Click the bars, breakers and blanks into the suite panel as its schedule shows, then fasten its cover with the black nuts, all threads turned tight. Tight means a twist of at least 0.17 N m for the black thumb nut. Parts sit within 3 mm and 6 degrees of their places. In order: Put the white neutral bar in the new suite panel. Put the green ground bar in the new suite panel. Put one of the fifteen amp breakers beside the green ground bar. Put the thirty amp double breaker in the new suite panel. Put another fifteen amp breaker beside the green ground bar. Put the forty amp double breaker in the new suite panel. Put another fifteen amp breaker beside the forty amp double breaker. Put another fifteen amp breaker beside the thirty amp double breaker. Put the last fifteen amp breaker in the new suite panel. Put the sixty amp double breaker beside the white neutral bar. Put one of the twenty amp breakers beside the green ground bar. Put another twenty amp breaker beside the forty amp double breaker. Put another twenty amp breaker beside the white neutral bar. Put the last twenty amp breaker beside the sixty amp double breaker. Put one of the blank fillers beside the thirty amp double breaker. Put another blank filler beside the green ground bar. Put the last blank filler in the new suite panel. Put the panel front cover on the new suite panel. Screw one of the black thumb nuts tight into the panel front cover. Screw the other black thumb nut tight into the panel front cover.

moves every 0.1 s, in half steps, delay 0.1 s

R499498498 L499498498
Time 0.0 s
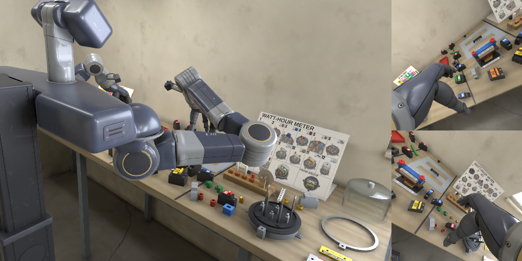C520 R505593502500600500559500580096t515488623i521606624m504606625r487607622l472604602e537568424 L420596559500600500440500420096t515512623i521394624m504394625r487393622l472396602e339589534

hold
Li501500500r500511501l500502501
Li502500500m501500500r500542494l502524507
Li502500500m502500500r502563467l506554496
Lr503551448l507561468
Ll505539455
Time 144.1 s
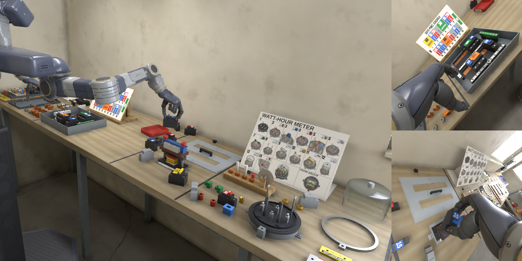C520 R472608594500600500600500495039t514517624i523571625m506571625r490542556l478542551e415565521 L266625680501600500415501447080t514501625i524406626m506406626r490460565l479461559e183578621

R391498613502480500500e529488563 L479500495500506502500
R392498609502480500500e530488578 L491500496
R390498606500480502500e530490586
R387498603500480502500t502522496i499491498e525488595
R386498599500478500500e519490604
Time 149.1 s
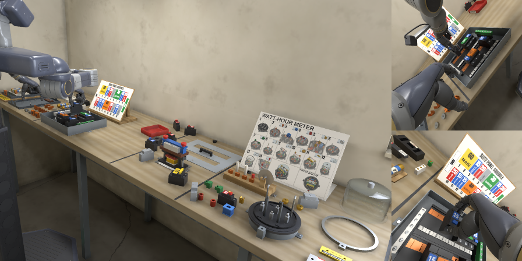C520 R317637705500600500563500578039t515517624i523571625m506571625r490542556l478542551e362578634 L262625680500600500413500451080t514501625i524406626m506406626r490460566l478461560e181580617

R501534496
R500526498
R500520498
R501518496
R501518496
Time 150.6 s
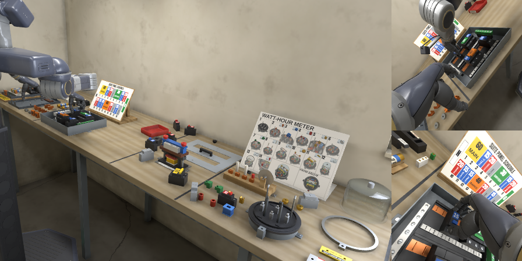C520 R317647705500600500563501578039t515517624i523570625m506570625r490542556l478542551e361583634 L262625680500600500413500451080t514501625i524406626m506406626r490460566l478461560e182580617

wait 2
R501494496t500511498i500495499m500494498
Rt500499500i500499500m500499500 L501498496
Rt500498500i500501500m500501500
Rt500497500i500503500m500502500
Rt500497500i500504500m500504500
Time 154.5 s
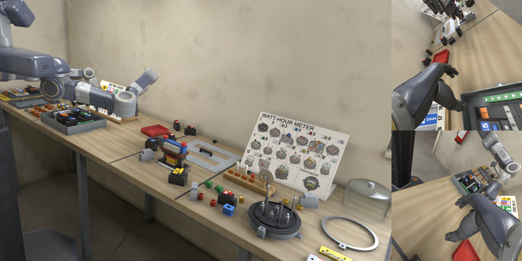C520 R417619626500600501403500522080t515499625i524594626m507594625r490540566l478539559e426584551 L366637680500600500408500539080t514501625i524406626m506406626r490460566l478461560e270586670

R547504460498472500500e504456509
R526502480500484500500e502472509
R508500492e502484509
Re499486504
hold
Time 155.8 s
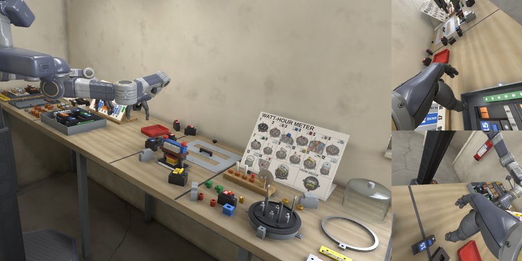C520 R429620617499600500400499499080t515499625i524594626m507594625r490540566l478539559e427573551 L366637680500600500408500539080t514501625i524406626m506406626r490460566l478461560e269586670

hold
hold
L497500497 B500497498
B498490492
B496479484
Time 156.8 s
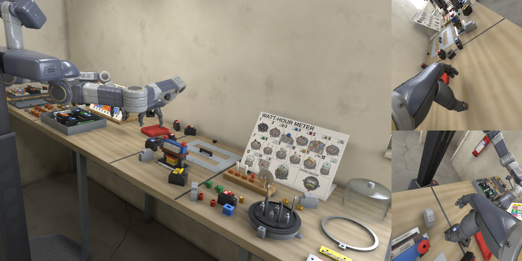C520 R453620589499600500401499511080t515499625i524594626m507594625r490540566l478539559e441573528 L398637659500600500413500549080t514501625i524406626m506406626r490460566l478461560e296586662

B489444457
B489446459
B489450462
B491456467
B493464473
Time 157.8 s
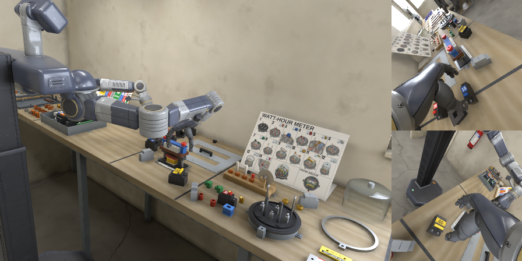C520 R488620533499600501405499531080t515499625i524594626m507594625r490540566l478539559e465573471 L448637613500600500425500566080t514501625i524406626m506406626r490460566l478461560e352586634

hold
R502502492500500500500
R501500494
hold
hold
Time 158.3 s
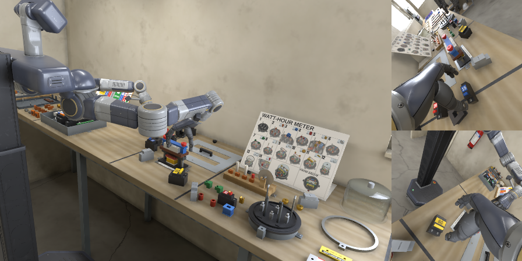C520 R488621532499600500405499531080t515499625i524594626m507594625r490540566l478539559e465573471 L448637613500600500425500566080t514501625i524406626m506406626r490460566l478461560e353586634

hold
hold
R498514500
R498532500
R496552501
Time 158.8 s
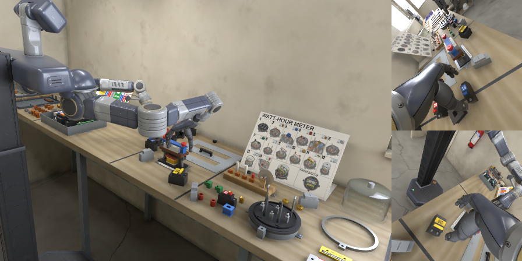C520 R488623533500600500405499530080t515499625i524594626m507594625r490540566l478539559e465574471 L447637613500600500425500566080t514501625i524406626m506406626r490460566l478461560e352586634

R495566503e502532507
R495558503499498498500e504522509
R497540503
R496520501
R496506499
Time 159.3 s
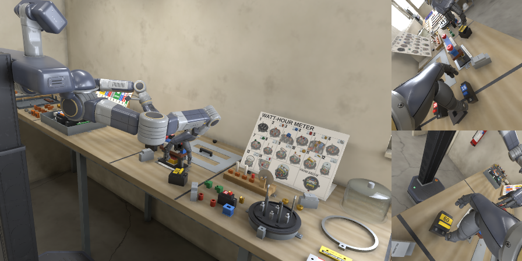C520 R488637534500600500404500530080t515499625i524594626m507594625r490540566l478539559e465580472 L447637613500600500425500566080t514501625i524406626m506406626r490460566l478461560e352586634

hold
hold
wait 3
R501504496t500503500i500496500m500495501 L500506502500498500500t501496500i500504500m500504500
R504514493502500500500 L501514502
R504528493t500503500i500496500m500495500 L501530502500498500500i500504500m500505500
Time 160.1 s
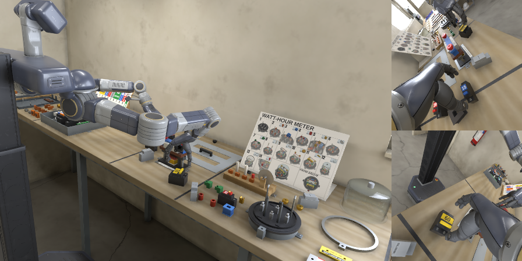C520 R488638533500600500404500530077t515501625i524592626m506592626r490540566l478539559e465581472 L448638614500600500424500565076t515498625i524408626m506408626r490460566l478461560e353586634

R501540494t500503500i500496500m500495500 L500542502t500497500i500504500m501505500
R499542498t500503500i500496500m500495500e503518511 L498544501t500497500i500504500m501505500
R496538501t500503500i500496500m500495500e503514511 L498538500t500497500i500504500m500505500
R498524500500500500500t500503500i500496500m500495500 L498526500t500497500i500504500m500505500
R498514500t500503500i500496500m500495500 L496514499t500497500i500504500m500505500
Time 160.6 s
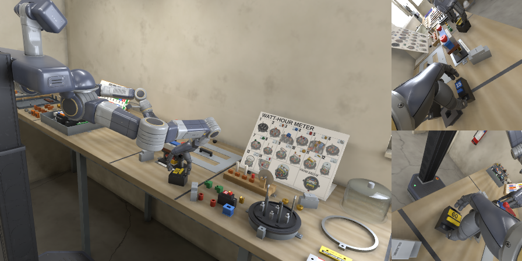C520 R489648532500600500404500529065t515505625i524586626m506584626r490540566l478539559e465586473 L448648614500600500424500565064t515494625i524414626m506415626r490460566l478461560e353591632

Rt500503500i500496500m500495500 L496504499t500497500i500504500m500505500
Rt500503500i500496500m500494500 Lt500496500i500504500m500506500
Rt500503500i500495500m500494500 Li500505500m500506500
Rt500503500i500495500m500494500 Lt500496500i500505500m500506500
Rt500504500i500495500m500494500 Lt500496500i500505500m500506500
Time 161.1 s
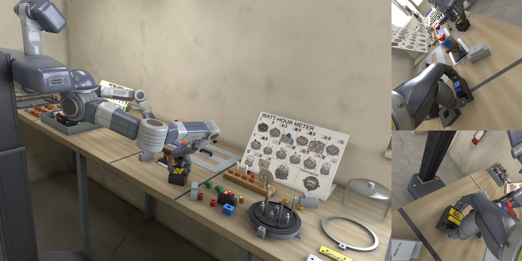C520 R489650532500600501404499530054t515509625i524579626m506576626r490540566l478539559e465587473 L448650614500600500424500565052t515489625i524421626m506423626r490460566l478461560e353593632

Rt500504500i500494500m500500499 Lt500496500i500505500m500506500
Rt500504500i500494500 Lt500496500i500505500m500506500
R496498499t500505500i500494500 Lt500495500i500506500m500506500
Rt500505500i500494500 Lt499500500i500506500m500506500
Rt500505500i500499500 Li500506500m500501499
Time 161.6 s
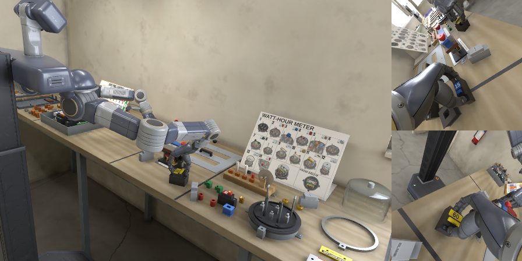C520 R489650532500600501404500530044t515515625i524572626m506575625r490540566l478539559e465587473 L448649614500600500424500565041t515486625i524429626m506429626r490460566l478461560e353593632

Rt500507499i500496499m500497500 Lt500494499i500502499m500503498
Rt501515498i499492498m500493499r500500498l501501498 Lt501484498i500503499m500505498r500499498l501500498
Rt502520496i499488497m500491498r500500497 Lt502476496i499507498m499509497r500500497
Rl501501497e499512504 Lt502476496i499509498m499511497l501500497
Rt502521496i498485497m499491498r500500497e499522506 Li499510497m499512496r500500497
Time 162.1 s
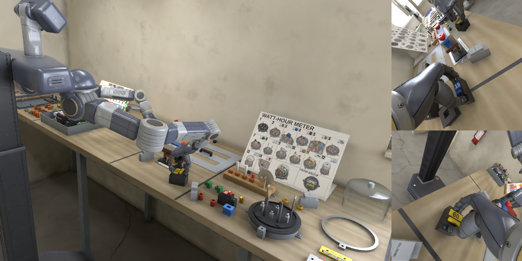C520 R489650532500600500404500530039t515518625i524571626m507572625r490540564l479540557e465587473 L448650614500600500424500565039t515484624i524430625m506430625r490460563l479461558e353593632

Rr500500497l500500498e498528508 L498498500r500500497l500500498
R498482500r500500497l500500498 L498488500r500500497l500500498
R498458500 L496472501r500500497l500500498
R496426501t503522495r500501497l500501498 L485450511500494500500e486472515
R493400502500502500500e506472501 L467434525500486500500r500499497l500499498e466462528
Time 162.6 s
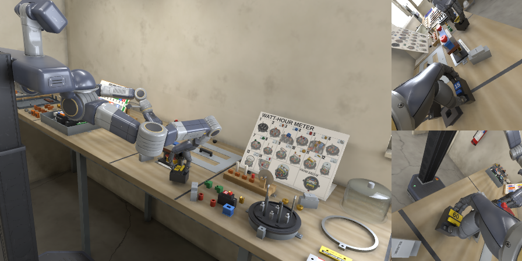C520 R489644532499600500404499530039t515517625i524571626m506571625r490540560l479540554e464590473 L448646614500600500423500564038t515484625i524430625m506431625r491460559l479461554e353592632

R486388521500514500500e505470503 L436428550500474500500e425462543
R477388548500532500500t502522495r500501498l500501498e507464504 L405430575500462500500e391462549
R463394581500552500500e507464504 L386444593500452500500r499499499l500499498e370466541
R450402607500570500500e507466506 L378462599500450500500e361472527
R444426622500580500500r499501499e506470508 L376478598498450500500e363480511
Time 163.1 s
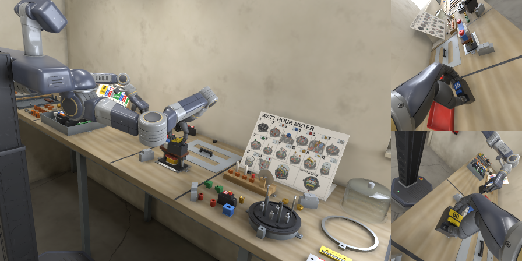C520 R483615546500600500417500556039t515517625i524571626m506571625r490541557l478542551e465581473 L426629633500600501407500536038t515484625i524430625m506431625r490459557l478459552e329581643

R443458628500584500500e507474512 L378490599500448500500r500498499l500499499e375488497
R445480628502584500500e513468524 L383498596500450500500e384488487
R446494624502582500500e513452536 L388500591500452502500e400488481
R450498617502578500500e513436553 L404498577500460502500e423494476
R452498609502574499500e516444574 L427498558500470500500e446496484
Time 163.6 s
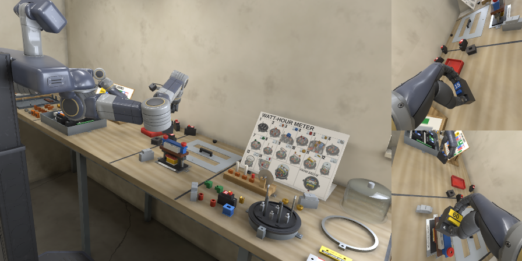C520 R468607580499600499480501598039t515517625i524571626m506571625r490542556l478542551e468571478 L395628659500600500401500490038t515484625i524430625m506431625r490457556l478458551e295577642

R454498606502570499500e519470598 L448498542500478500500e464496489
R454500606502568499500e515482621 L466498527500486500500e481496493
R456500607502570499500e503484643 L482498514501492502500
R454498616500576498500e485478665 L491498504
R448500623500582498500e456470689 L496498499
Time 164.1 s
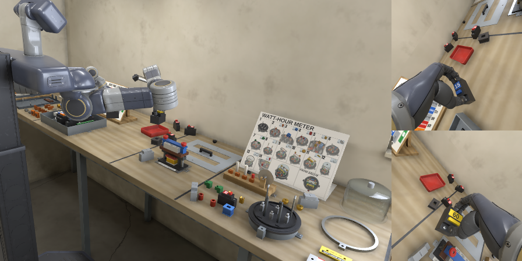C520 R456607609499600500544501590039t515517625i524571626m506571625r490542556l478542551e471561506 L384628668500600500403500474038t515484625i524430625m506431625r490457556l478458551e285576638

R446514624501582496500e428482692
R447536621501578496500e407512681
R455558604501570496500e397536655
R465574582500558498500e396548626
R478568554500540498500e417544584 L501496494500500498500
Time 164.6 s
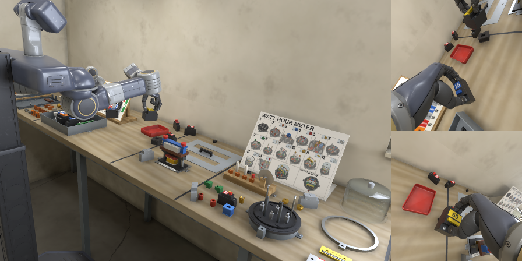C520 R442617641499600500592501540039t515517625i524571626m506571625r490542556l478542551e451561553 L384628668499600500403500474038t515484625i524430625m506431625r490457556l478458551e284576638

R491550527501522496500 L501496494
R500528508501510496500 L501496496500500500500
R500512500
hold
R501498496
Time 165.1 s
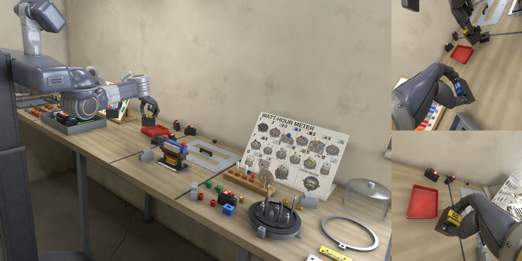C520 R440627647500600500597500526039t515517625i524571626m506571625r490542556l478542551e439568565 L384628668500600500403500474038t515484625i524430625m506431625r490457556l478458551e284576638

hold
L499498496
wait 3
R501498494 L503498495
R504498493
L503496495
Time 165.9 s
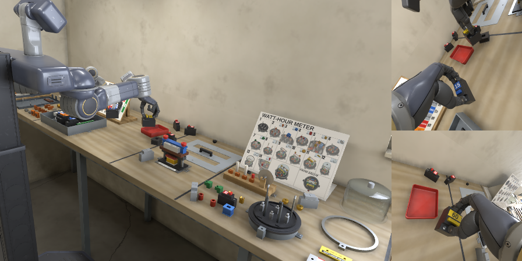C520 R440627647501600500597499526039t515517625i524571626m506571625r490542556l478542551e439568565 L384628667500600500403500474038t515484625i524430625m506431625r490457556l478458551e284576638

hold
R499496496
hold
B501502504
B502507513
B504514526
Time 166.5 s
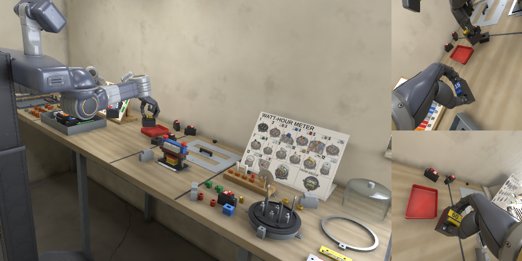C520 R440627647501600500597499526039t515517625i524571626m506571625r490542556l478542551e439568565 L384627668500600500403500474038t515484625i524430625m506431625r490457556l478458551e284576638

B506521539
Lt502477495i498510498m500511497 B508527550
B509532560
B510536567
B510539572
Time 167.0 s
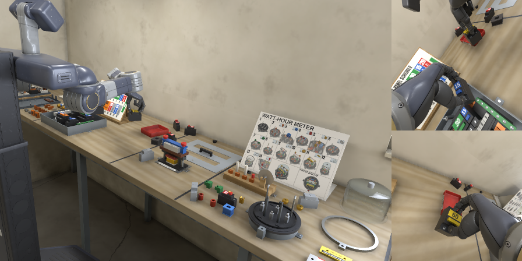C520 R411627671500600500591500541039t515517625i524571626m506571625r490542556l478542551e424568590 L353628682500600500409500459038t515484625i523430625m506430626r490457556l478458551e259576637

B510540574
B510539574
B510538571
B510536567
B509532560
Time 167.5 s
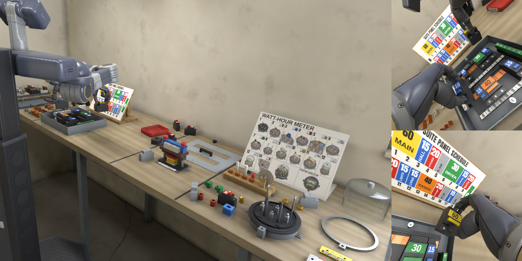C520 R352627701501600500576499565039t515517625i524571626m506571625r490542556l478542551e387568626 L293628696500600500424500435038t516484624i523430625m506430626r490457556l478458551e215576626

B507527551
B506521540
B504515528
B503508515
hold
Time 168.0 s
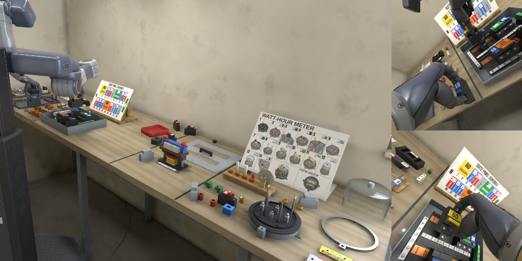C520 R311627711501600500564499577039t515517625i524571626m506571625r490542556l478542551e360568643 L254628695500600500436500423038t516484624i523430625m506430626r490457556l478458551e190576613

L505498497
hold
hold
Rt501521496m501492497r500501500
hold
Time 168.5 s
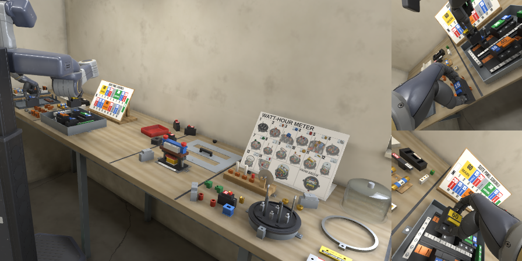C520 R311627711500600501563499578039t515517625i524571626m506571625r490542556l478542551e358568644 L253628695500600500437500423038t516484624i523430625m506430626r490457556l478458551e189576613

hold
Lt500478496m500512496
hold
hold
hold
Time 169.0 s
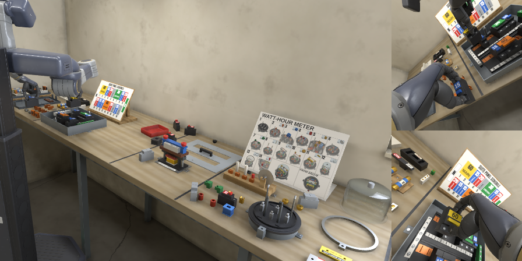C520 R310627711500600501563499578039t515517625i524570626m507571625r490543556l478542551e358568644 L253628695500600500437500422038t515484625i523430625m507430626r490457556l478458551e189576613

hold
hold
hold
R501500496502504500500
R497504497502506499500t503522495i498486496m499492497
R497512497502506499500
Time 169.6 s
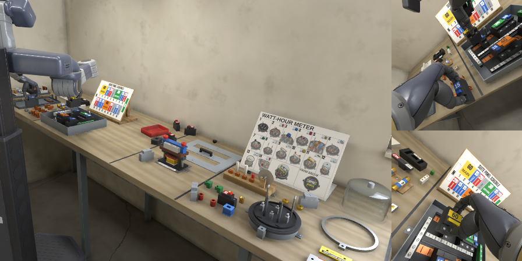C520 R310627711500600501565499576039t515517625i524570626m507571625r490543556l478542551e358568644 L253628695500600500437500423038t515484625i523430625m507430626r490457556l478458551e189576612

R499518496
R501526496
R501530496
R503536497
R502538499
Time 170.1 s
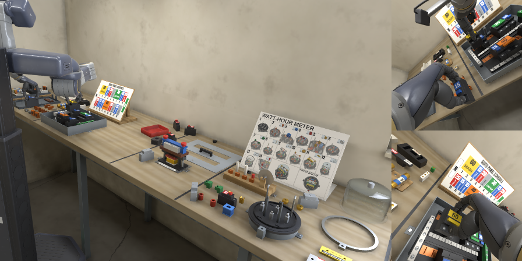C520 R309635711501600502566498575039t515517625i523570626m506571625r490543556l478542551e355572644 L253628695500600500437500423038t515484625i523430625m507430626r490457556l478458551e189576612

R502538499 Lt502478495
R503534497
R501526496e487512501
R501520496e490506499
R503516497
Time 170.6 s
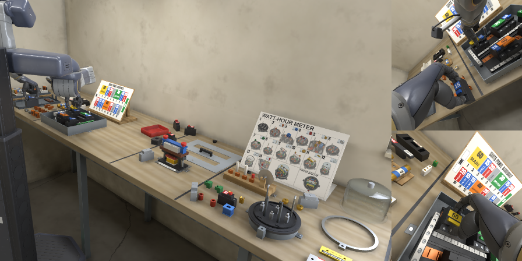C520 R309644711501600502566498575039t515517625i523570626m506571624r490543556l478542551e354577644 L253628695500600500437500423038t515484624i523430625m507430626r490457556l478458551e189576612

R503520497
R503526497
R503530497
R505528497t501523496i499489498
R505526495
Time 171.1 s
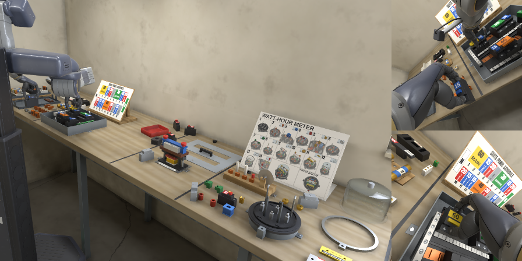C520 R309646711501600503566497575039t515516624i523569625m506570623r490543556l478542551e353578644 L253627694500600500437500422038t515484624i523430625m507430626r490457556l478458551e189576613

hold
hold
R505526495
R505530495
R505534495
R505536495
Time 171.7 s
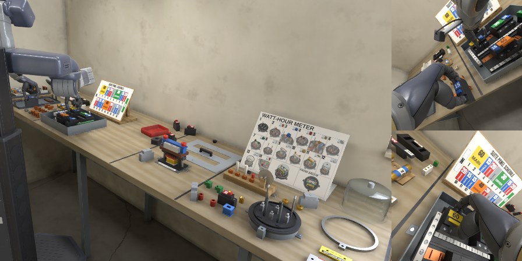C520 R309647711501600503566497575039t515516624i523569626m506570624r490543556l478542551e353579644 L253627694500600500437500423038t515484624i523430625m507430626r490457556l478458551e189576613

hold
hold
R503518495
R503506495
R503496495
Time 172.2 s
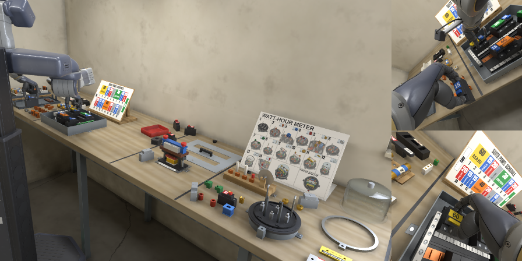C520 R309647711500600502566498575039t515516624i523569626m506570624r490543556l478542551e354579644 L253628695500600500437500423038t515484624i523430625m507430626r490457556l478458551e189576613

R503492495
R503492495
R503492495
hold
hold
R503494497t501511499i499493499m500496499
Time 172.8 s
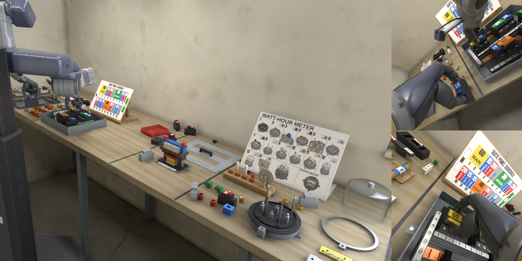C520 R309646711501600502566498575039t515517625i524570626m507571625r490543556l478542551e354579644 L253628695500600500437500422038t515484624i523430625m507430626r490457556l478458551e189576612

Rt499500500i500499500m500499500
Rt500499500i500502500m500502500
Rt500498500i500503500m500503500
Rt500497500i500504500m500504500
Rt500494499i500511499m500508500r500499502l500499501
Rt500487499i500517499m500515500r500499504l500500503
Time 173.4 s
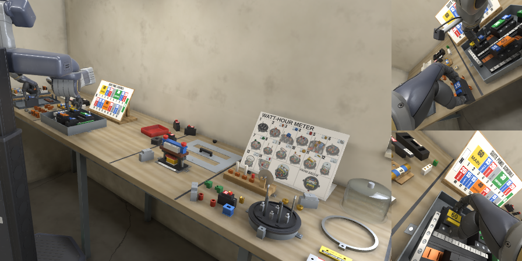C520 R309645711501600502566498575047t515513625i524575626m507575625r490543556l478542551e354578644 L253627695500600500437500423038t515484624i523430625m507430626r490457556l478458551e189576612

Rt500486500i500518499m500517500l500499504
Rt500491500m500513500r500499506
Rl501498504
Rr500499505
Rr500500502l501499503
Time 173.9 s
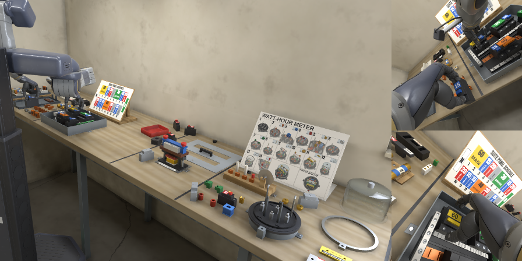C520 R309646711501600502566498575080t515500624i524594625m507594625r490541564l478540557e354578644 L253628695500600500437500423038t515484624i523430625m507430626r490457556l478458551e189576613

Rr500500502
hold
R503488497l500500501
R503466497
R513446491500498500500e518468502
R532436481498494500500e543454501
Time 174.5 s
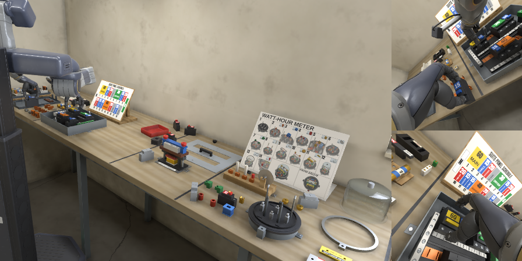C520 R309643711501600502566498575080t515499624i524594625m507594625r490540566l479539559e355577644 L253628695500600500437500423038t515484624i523430625m507430626r490457556l478458551e189576613

R562448466499486498500
R593472449497476497500
R619488439495470497500
R634496435495468497500e654476446
R638498436497466495500e649474426
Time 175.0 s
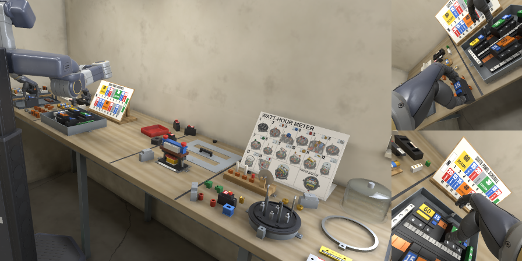C520 R329632701503600500553498585080t515499624i524594625m507594625r490540566l478539560e382567641 L253628695500600500437500423038t515484624i523430625m507430626r490457556l478458551e189576613

R639500440495464495500e639478407
R641500449495464495500e625478391
R642500460498464493500e606482383
R644500471498464493500e586490382
R645500483498466493500e566494387
